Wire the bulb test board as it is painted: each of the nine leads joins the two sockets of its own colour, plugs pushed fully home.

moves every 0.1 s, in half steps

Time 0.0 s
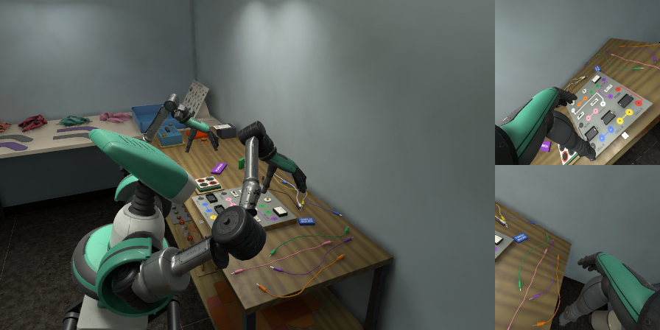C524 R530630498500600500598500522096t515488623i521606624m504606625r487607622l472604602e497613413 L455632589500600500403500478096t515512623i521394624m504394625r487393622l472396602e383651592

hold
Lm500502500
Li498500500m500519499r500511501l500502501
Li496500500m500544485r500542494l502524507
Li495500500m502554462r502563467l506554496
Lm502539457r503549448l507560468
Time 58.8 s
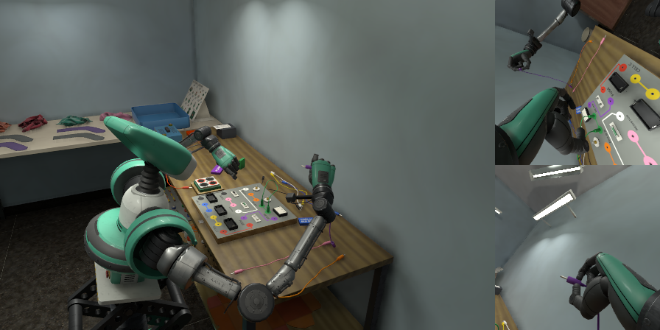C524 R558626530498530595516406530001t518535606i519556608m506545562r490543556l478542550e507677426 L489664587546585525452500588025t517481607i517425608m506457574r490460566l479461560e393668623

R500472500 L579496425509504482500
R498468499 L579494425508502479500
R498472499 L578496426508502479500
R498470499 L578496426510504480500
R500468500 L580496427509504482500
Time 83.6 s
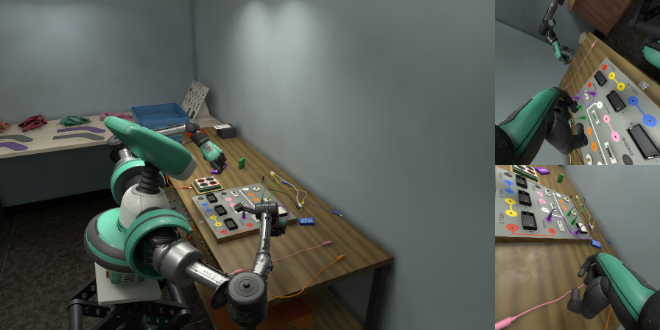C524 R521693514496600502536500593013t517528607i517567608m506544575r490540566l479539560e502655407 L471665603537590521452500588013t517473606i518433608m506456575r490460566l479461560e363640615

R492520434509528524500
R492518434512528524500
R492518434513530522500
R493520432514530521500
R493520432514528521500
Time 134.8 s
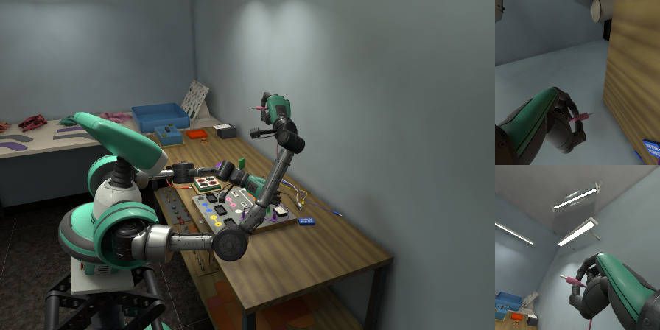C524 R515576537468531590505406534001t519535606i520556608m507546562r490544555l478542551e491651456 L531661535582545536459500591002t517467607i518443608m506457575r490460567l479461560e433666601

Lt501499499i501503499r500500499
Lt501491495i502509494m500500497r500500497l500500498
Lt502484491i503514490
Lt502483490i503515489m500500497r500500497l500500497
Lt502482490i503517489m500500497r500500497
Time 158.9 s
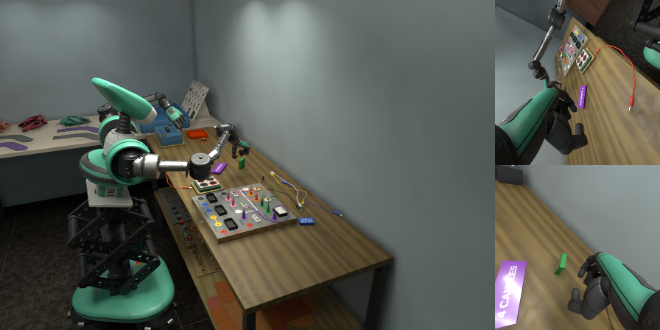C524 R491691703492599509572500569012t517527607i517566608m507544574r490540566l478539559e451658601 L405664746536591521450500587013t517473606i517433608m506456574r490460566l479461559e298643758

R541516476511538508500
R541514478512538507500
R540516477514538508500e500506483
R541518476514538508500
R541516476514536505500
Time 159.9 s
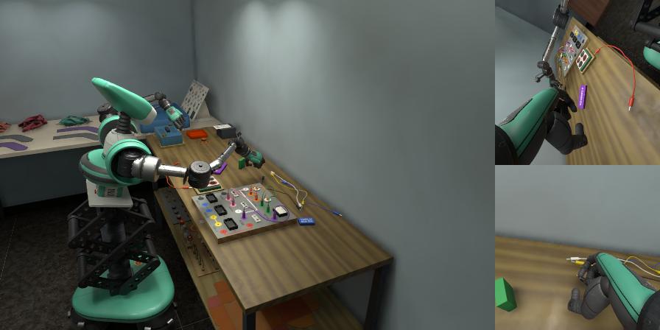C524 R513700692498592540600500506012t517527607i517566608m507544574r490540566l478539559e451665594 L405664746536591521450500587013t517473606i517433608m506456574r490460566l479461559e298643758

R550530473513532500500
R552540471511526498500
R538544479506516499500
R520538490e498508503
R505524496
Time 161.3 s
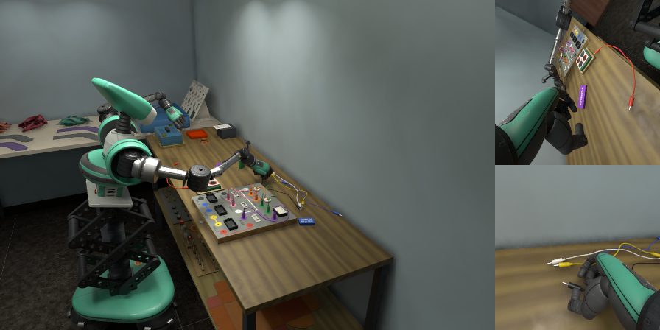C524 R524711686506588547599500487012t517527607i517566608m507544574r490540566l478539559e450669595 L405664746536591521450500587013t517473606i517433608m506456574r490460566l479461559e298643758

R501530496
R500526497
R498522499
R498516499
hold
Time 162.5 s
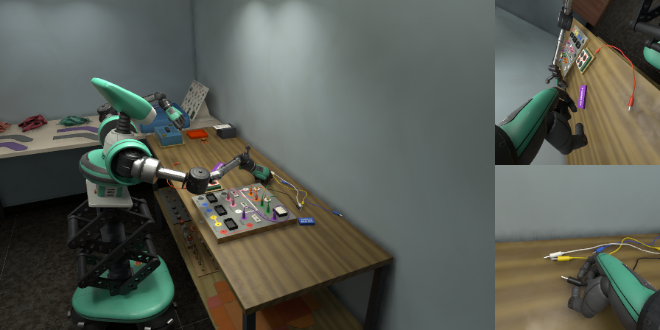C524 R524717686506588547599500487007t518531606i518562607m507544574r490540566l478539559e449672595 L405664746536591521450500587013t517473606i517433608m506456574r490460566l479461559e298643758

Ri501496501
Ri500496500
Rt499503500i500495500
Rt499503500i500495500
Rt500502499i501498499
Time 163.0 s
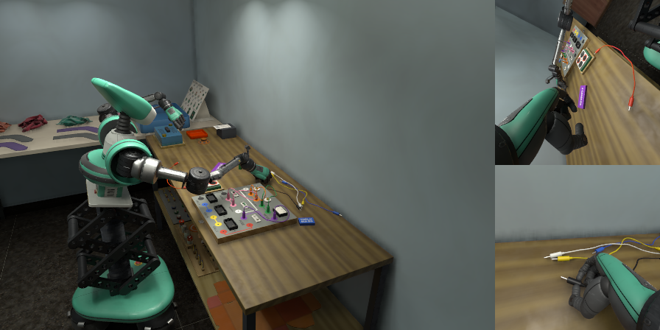C524 R524717686506588547599500487002t518533606i518557608m507544574r490540566l478539559e449672595 L405664746537591521450500587013t517473606i517433608m506456574r490460566l479461559e298643758

Rt501509495i502492495m500500498r500500498l501500498
Rt501516490i503486490m500500497r500500497
Rt502517490i503485490m500500497l501500497
Rt502518491i503483490m500500497r500500497
Rm500500497r500500497l500500498
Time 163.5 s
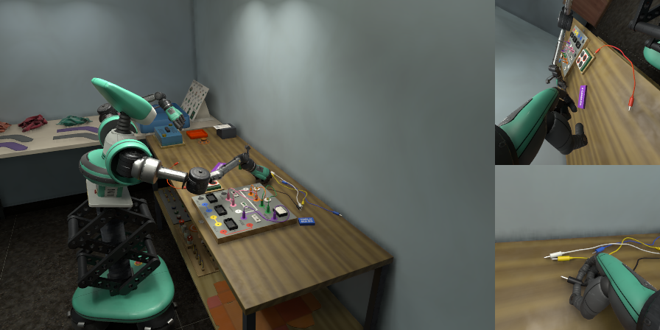C524 R524717686506588547599500487000t518535605i519556607m507544570r490540563l479540556e449672595 L405664746536591521450500587013t517473606i517433608m506456574r490460566l479461559e298643758

Rm500500497r500500497l500500498
Rt502517490m500500497r500500497l500501498
hold
Rm500500497r500501497l500501498
R498496499 Lt499506500i499495500
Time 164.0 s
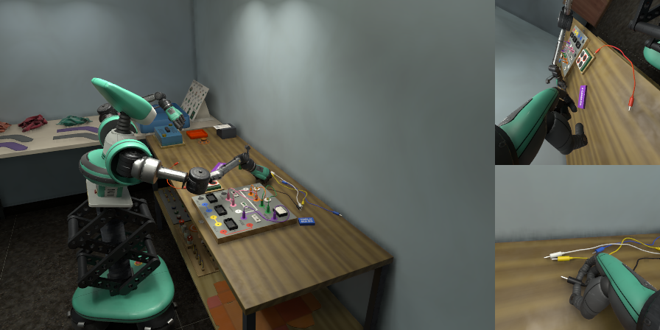C524 R524717686506588547599500487000t518536605i519556607m507544565r491541558l479541553e449672595 L405664746537591521450500587013t517473606i517433608m506456574r490460566l479461559e298643758

R498480499 Lt499508501i499493500
R498452499501498496500i504483489m500501498r499501499l500501498
R497424500500496490500t502513493i503487492r499501499e508470483 Lt500503500
R493414500497492480500t501509496i502491495m500501498r499501498 Lt500501499
R490418500496488472500t501507497i502492496r500501499
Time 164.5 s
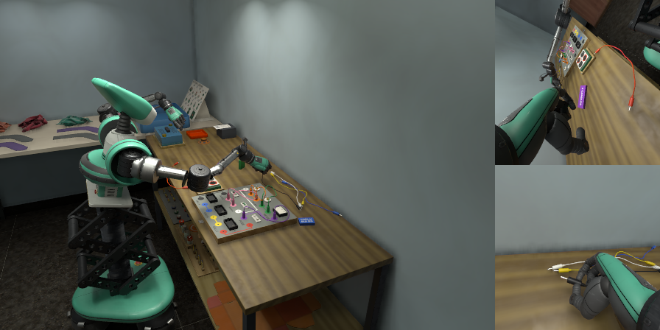C524 R524702686513588546599490491000t518535606i519556608m507545562r490542556l478542551e450667592 L405664746536591521450500587024t516480606i516426608m506456574r490460566l479461559e298643758

R486426502498484466500t501508496i502491495r500502499
R486428502499482464500t501508496i501492495
R482430501500482463500t501509496i501491495r500501500
R482430501500482463500t501508496i501492495e498486463
R482432501500482463500t501509496i501491495e496486465
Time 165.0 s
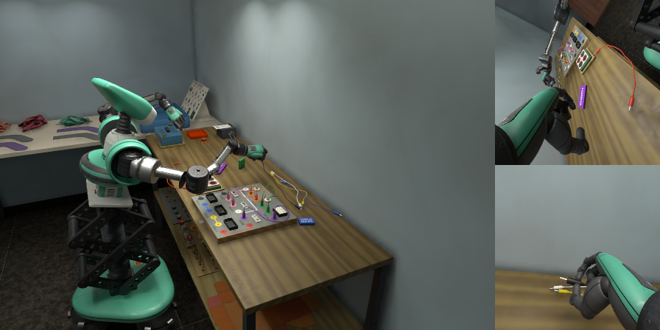C524 R520683686533581549591459506001t518535606i520556608m507545562r490543556l478542551e450664582 L405664746536591521450500587024t516480606i516426608m506456574r490460566l479461559e298643758

R482430501503482462500t501508496i500492495e496490469
R480430503505484464500i501491495e494496471
R482432501506484465500e494498471
R482432501508482463500i501492495e495500474
R482432501508482463500t502509496i500491495m500500501
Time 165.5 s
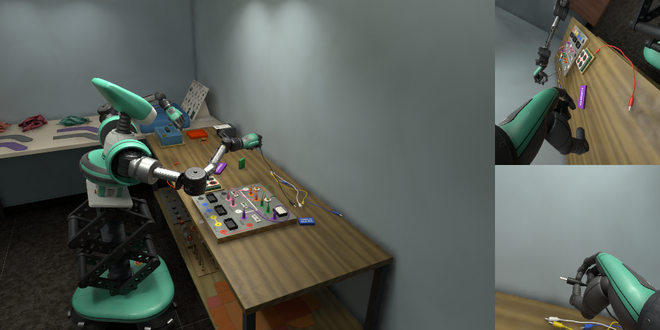C524 R516665687549564559571431516001t518535606i519556608m507545562r490543556l478542551e449663575 L405665746536591521450500587024t516480606i516426608m506456574r490460566l479461559e298643758

R482430501509482464500
R483430502511482466500t502508496i502492495
R486434502511484466500t501510495i502491494
R487438500512484467500t501512494i502489493
R490444500512486471500t502511495e495512496
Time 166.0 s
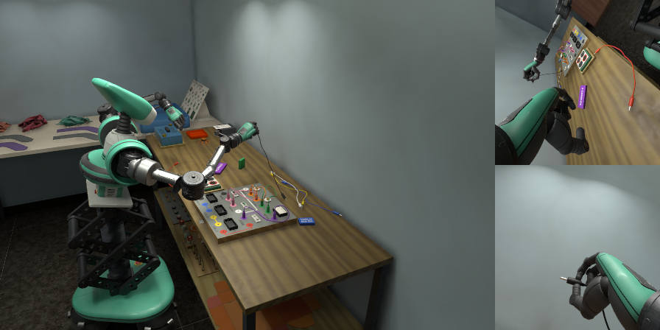C524 R512647688556542572545412517001t518535606i521556608m507545563r490543556l478542551e447666571 L405664746536591521450500587024t516480606i516426608m506456574r490460566l479461559e298643758

R496456499508490479500t502512494e497510500
R497464500506492485500t502511494m500500499e498510503
R497472500506494489500t502508496i498492495e499512504
R497472500504494491500e500504503
R498472499503496492500
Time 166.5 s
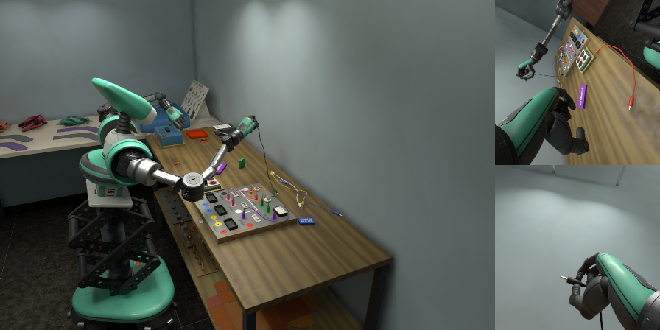C524 R512639688556533576534407515001t518535606i519556608m507545562r490543556l478542551e447667571 L405665746536591521450500587024t516480606i516426608m506456574r490460566l479461559e298643758

R498468499504498495500
R497470500
R499470502501498498500 L506498495
R500470500 L518498486
R500470500 L536498472501500498500
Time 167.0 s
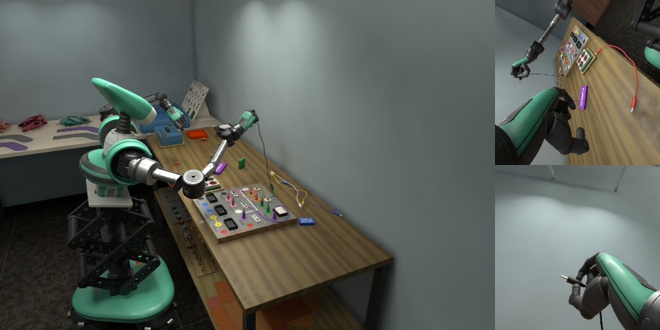C524 R512631688555530578531406515001t519535606i519556608m507545562r490543556l478542551e448665572 L407664745536591521450500587024t516480606i516426608m506456574r490460566l479461559e300644759

R498472499 L552498457504500495500
R498472499 L568496446506502489500
R500470500 L579494439509502484500
R500470500 L582494434509502482500
R500470500 L585496431509504482500e604540511
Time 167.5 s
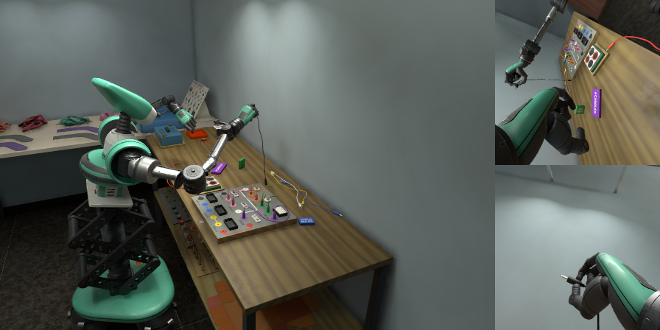C524 R512623689555530578531406515001t519535606i519556608m507545562r490543556l478542551e448659572 L426663730546585525451500587024t516480606i516426608m506456574r490460566l479461559e322657766

R500468497 L585494431509504482500e603530503
R498468499 L586494432510502480500
R498464499 L583494433510502480500
R498460499 L583496433510504480500
R498440499e500450503 L585496434510504480500
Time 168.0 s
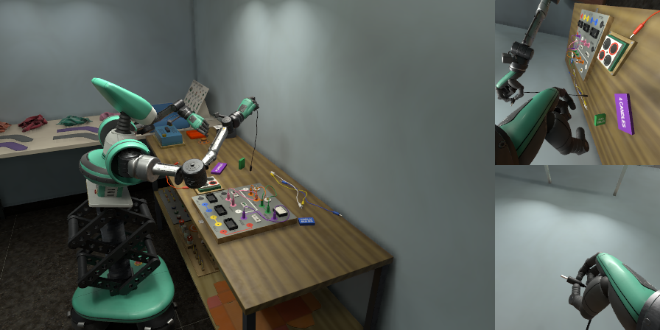C524 R512614688555530578531406515001t519535606i519556608m507545562r490543556l478542551e449653573 L449661712559574531454500589024t516480606i516426608m506456574r490460566l479461559e349663764

R500420500e500434507 L586496432510502480500
R496398499t501509496m500500501e496422509 L585494434510502480500
R490390497t501508497e492420511 L583496433509504482500
R482386497t501510495i502491494e487416510 L585496434509504482500
R478394499t501512494i502489493e482422511 L585496434510504480500
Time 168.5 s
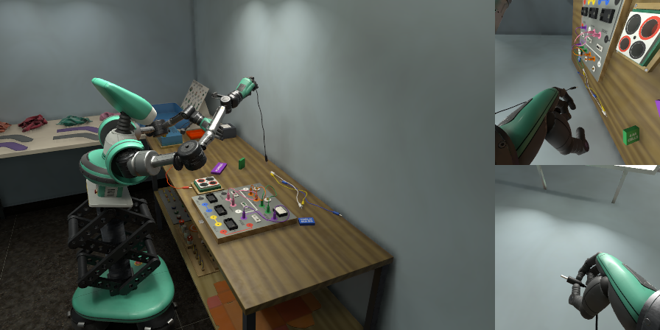C524 R510591688555530578531406515001t519535606i519556607m507545563r490543556l478542551e447634575 L469660697570563534456500590024t516480606i516426608m506456574r490460566l479461559e371665754

R480412497t500508497i501492496m500500499e481436508 L585498434510502480500
R481434498i500492495e484454505 L585498434510502480500
R487462498e489472502 L583498437508504483500
R487480498t502508496i501492495 L576496442506504485500
R486496499m500500501 L562498454
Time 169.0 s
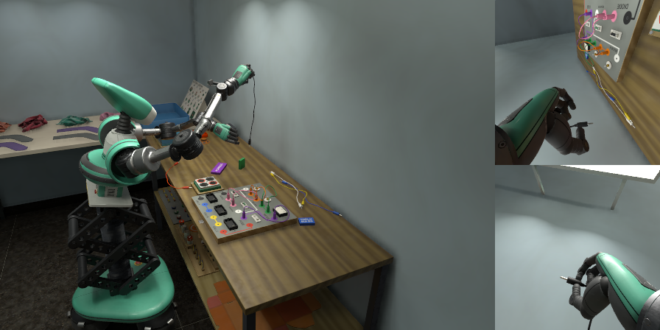C524 R506576688555530578531406515001t518535606i519556608m507545562r490543556l478542551e444623576 L492658678579549537458500591024t516480606i516426608m506456574r490460566l479461559e388664739

R481498498 L545500466504500495500
R478500499 L529498482
R481500498
R487500500
L499500502
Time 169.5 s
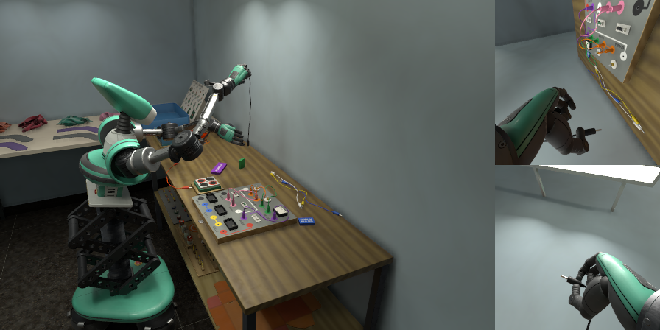C524 R502576688555530578531406515001t519534606i519556608m507545563r490543556l478542551e444624575 L497658675580547537458500591024t516480606i516426608m506456574r490460566l479461559e392663733

hold
hold
R498498499
hold
hold
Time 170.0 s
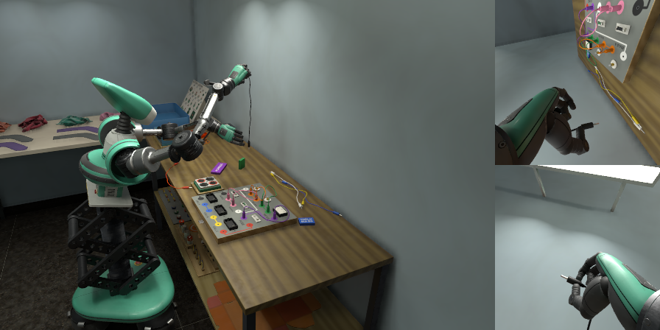C524 R502576688555530578531406515001t519534606i519556608m507545563r490543556l478542551e444624575 L497658675580547537458500591024t516480606i516426608m506456574r490460566l479461559e392663733

hold
hold
hold
hold
hold
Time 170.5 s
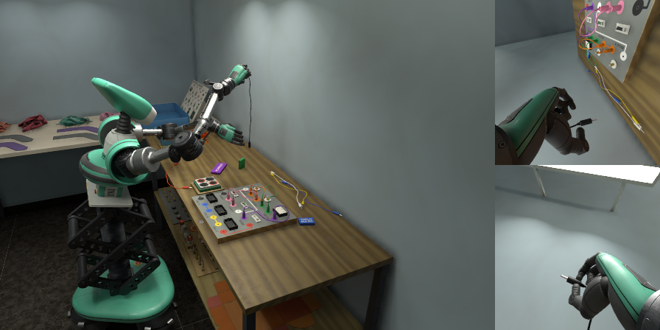C524 R502576688555530578531406515001t519534606i519556608m507545563r490543556l478542551e444624575 L497658675580547537458500591024t516480606i516426608m506456574r490460566l479461559e392663733

hold
hold
hold
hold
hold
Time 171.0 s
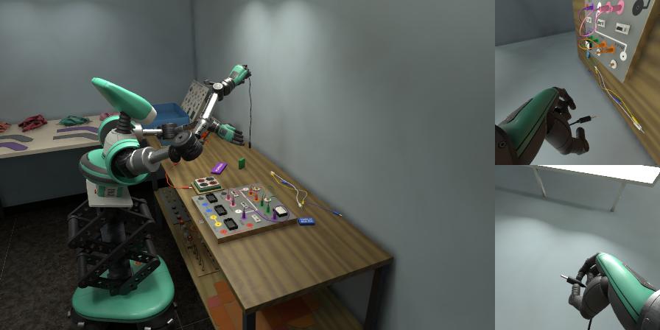C524 R502576688555530578531406515001t519534606i519556608m507545563r490543556l478542551e444624575 L497658675580547537458500591024t516480606i516426608m506456574r490460566l479461559e392663733

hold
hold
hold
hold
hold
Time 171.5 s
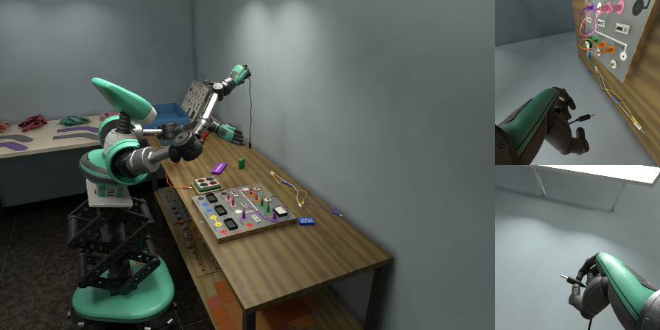C524 R502576688555530578531406515001t519534606i519556608m507545563r490543556l478542551e444624575 L497658675580547537458500591024t516480606i516426608m506456574r490460566l479461559e392663733

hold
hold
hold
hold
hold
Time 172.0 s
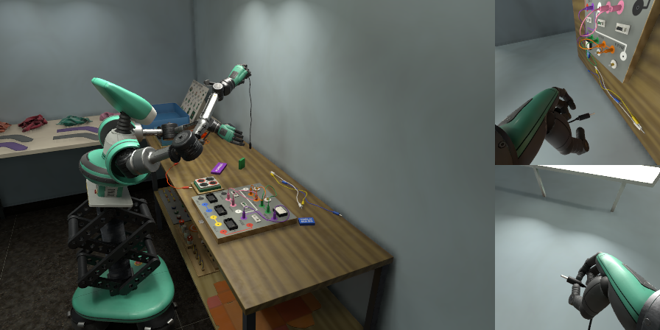C524 R502576688555530578531406515001t519534606i519556608m507545563r490543556l478542551e444624575 L497658675580547537458500591024t516480606i516426608m506456574r490460566l479461559e392663733

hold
Rt500508496
hold
hold
hold
hold
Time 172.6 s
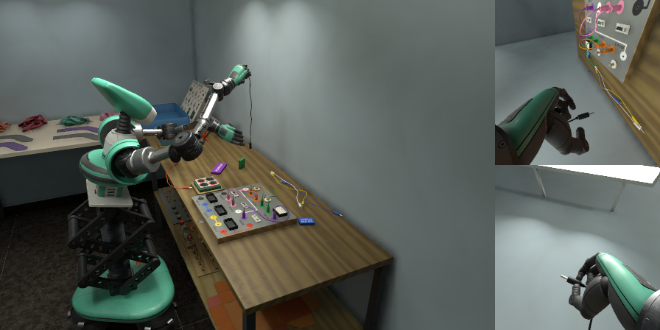C524 R502576688555530578531406515001t519535606i519556608m507545563r490543556l478542551e444624575 L497658675580547537458500591024t516480606i516426608m506456574r490460566l479461559e392663733

hold
hold
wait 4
L514502498t501496500i501505500
L529506494500500497500
L546510495503500492500i501505500
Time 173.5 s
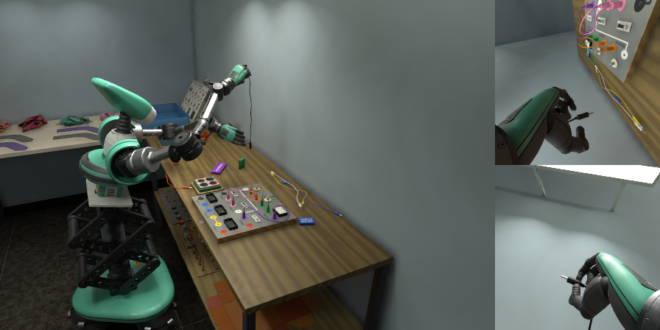C524 R502576688555530578531406515001t519535606i519556608m507545563r490543556l478542551e444624575 L499659674580547537458500591020t517478606i517430608m506456574r490460566l479461559e393663732

L554512498506500489500t500497500i500504500
L550508503
L537502508501500496500t500497500i500501500
L520498507t500501500i500501500
Lt500498499i501504498m500500499r500500499l500500499
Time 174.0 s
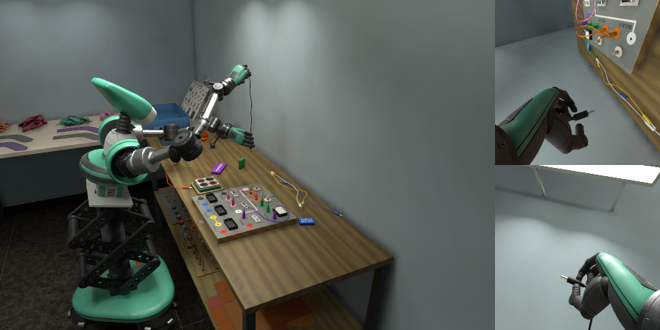C524 R502576688555530578531406515001t519535606i519556608m507545563r490543556l478542551e444624575 L510660675582542538458500591014t517474606i517433608m506456574r490460566l479461559e396663726

Lt500501500i500501500m500500501r499500500l500501500
Lt500497499i500503499m500500499r500500499
Lt500499501i499498501m500500501r500500501l500500501
hold
L498500499
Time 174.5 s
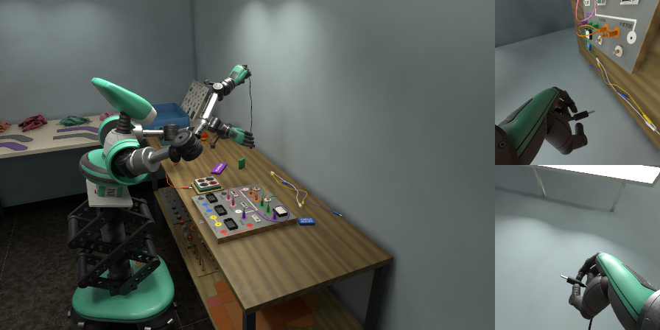C524 R502576688555530578531406515001t519535606i519556608m507545563r490543556l478542551e444624575 L510660675582542538458500591012t517472607i517434608m506456574r490460566l478461560e396663726

L500500497i500499500
hold
hold
hold
Lt500497500i500503500
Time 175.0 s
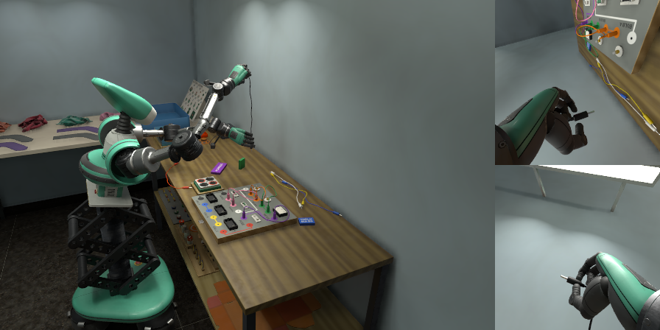C524 R502576688555530578531406515001t519535606i519556608m507545563r490543556l478542551e444624575 L510660675582542538458500591013t517473607i517433608m506456575r490460566l478461560e396663726

Lt501495500i501505500
Li501505500
Li500505500
Li500505500
Lt500498500i501505500
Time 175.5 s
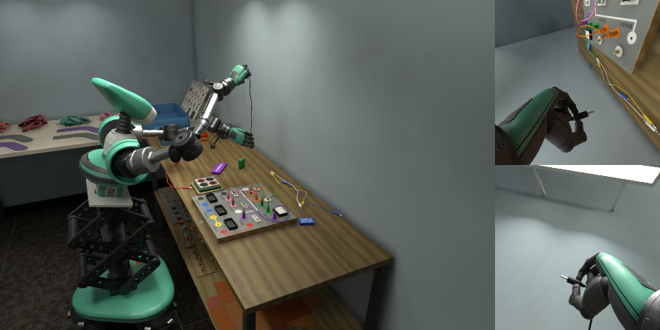C524 R502576688555530578531406515001t519535606i519556608m507545563r490543556l478542551e444624575 L510660675582542538458500591004t518467607i518441608m506456575r490460566l478461560e396663726

Lt500497500i501505500
Lt500498498i501503498m500500499r500500499
Lt501491494i502509494m500500497r500500497l501500498
Lt502484490i503515489
Lt502481489i503517489m500500497r500500497l501500497
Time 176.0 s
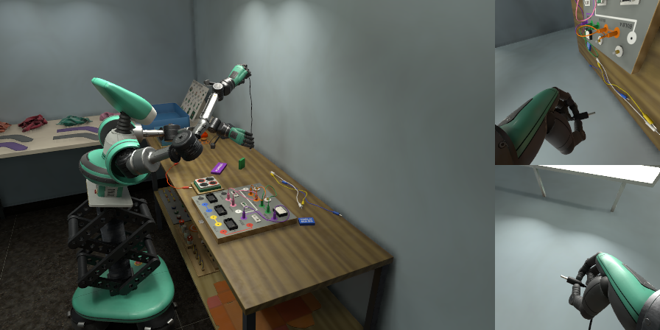C524 R502576688555530578531406515001t519535606i519556608m507545563r490543556l478542551e444624575 L510660675582542538458500591000t518465605i520444606m506456572r490460564l479461558e396663726

Rt500507497 Lm500500497r500500497
Li503516491m500500497r500500497l501500497
Lm500500497r500500497
Lm500500497r500500497l500500498
Lm500500497r500499497l500500498 B499500499
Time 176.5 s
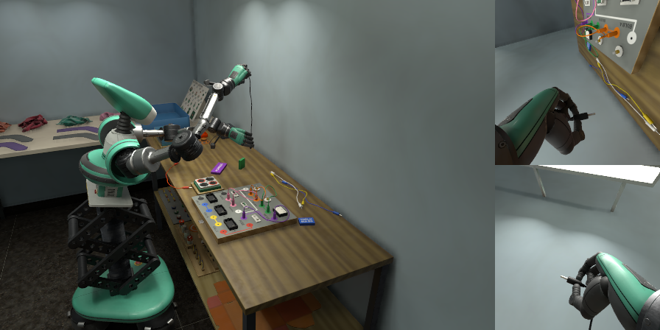C524 R502576688555530578531406515001t518534606i519556607m507545563r490543556l478542551e444624575 L510660675582542538458500591000t516465606i519445606m507456567r490460560l479461554e396663726

B495504490
Lm500500497r500499498l500499498 B488511475
L496496499 B480520457
B474527443
Lm500499499r499499499l500499499 B470532434
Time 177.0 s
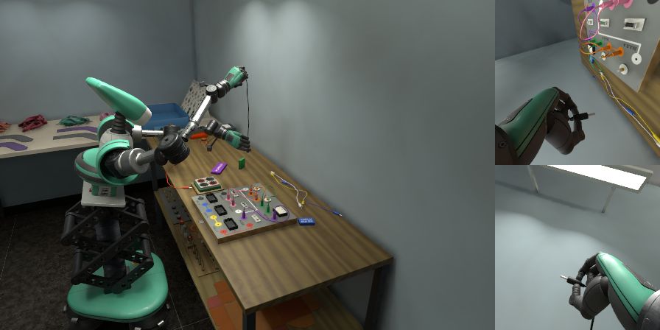C524 R499577676562530573532406512001t518534606i519556607m507545563r490543556l478542551e427624567 L507661662585542531466500594000t516465606i519445606m507456564r490459557l479460552e397663723

B469533432
B471530437
Lr500498499l500499500 B476525447
B482518461
B491509479
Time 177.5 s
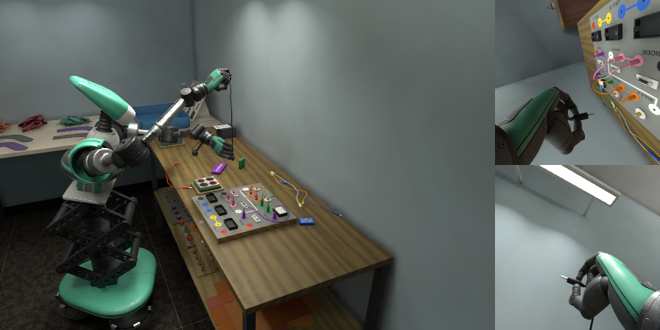C524 R483576647577530557533406504001t518534606i519556607m507545563r490543556l478542551e393624558 L487660633590542511488501599000t516465606i519445606m507455563r490457556l478458551e395663717

hold
hold
hold
hold
hold
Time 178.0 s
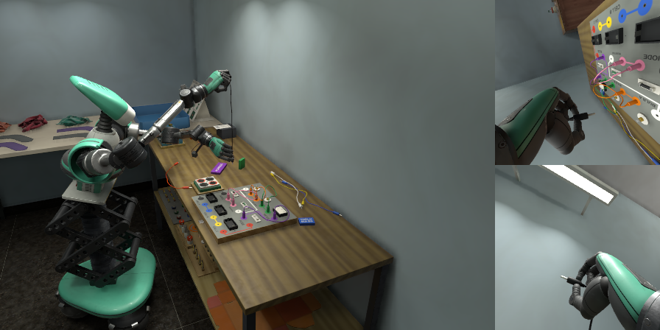C524 R484576646577530556534406504001t518534606i519556607m507545563r490543556l478542551e392624557 L488661631590542510489500599000t516465606i519445606m507455563r490457556l478458551e396663716

hold
hold
hold
hold
hold
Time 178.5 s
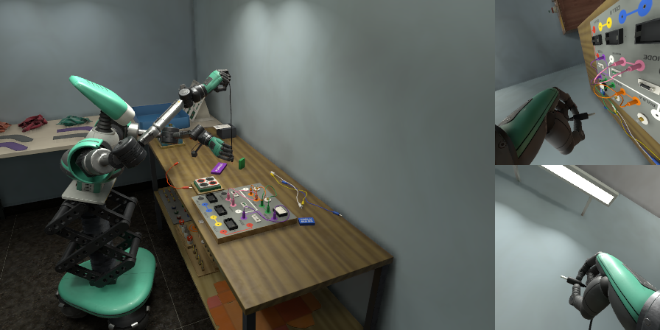C524 R483576646577530556534406504001t518534606i519556607m507545563r490543556l478542551e392624557 L487660631590542510489500599000t516465606i519445606m507455563r490457556l478458551e396663716

R495514496499498502500 L497502500
R496534489495498506500 L496506499
R496558479490496513500 L494508498
R493574470486492519500 L492508497
R487584460480488523500t501509496i502491494e451482456 L491512498500500503500
